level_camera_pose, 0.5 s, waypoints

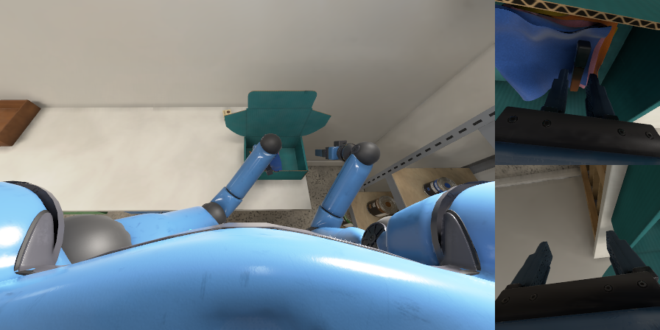R 357 632 389, -5 84 54, -100 0 -9, 80. L 62 690 400, -9 94 33, -100 -9 0, 28. Base. Head 0 63. Camera 752, 0 89 46, 100 0 0
R589658347495584554400500491080 L515672350491594533400491500028 B500500500 E500500

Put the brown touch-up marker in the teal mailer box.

L512657348496593537400496500034
